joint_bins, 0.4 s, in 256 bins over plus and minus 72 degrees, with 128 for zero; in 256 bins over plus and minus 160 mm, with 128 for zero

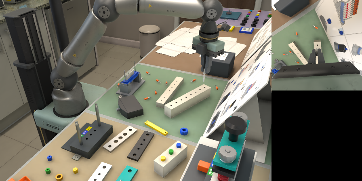R joints -15 32 3 66 -2 82 132, 610 172 121, 0 0 -100, 91 -41 0, 7. Torso joints 352. Camera 824 -751 623, -42 73 -54, 88 46 -6

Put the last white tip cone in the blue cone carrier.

127 105 130 158 128 121 121 10 128
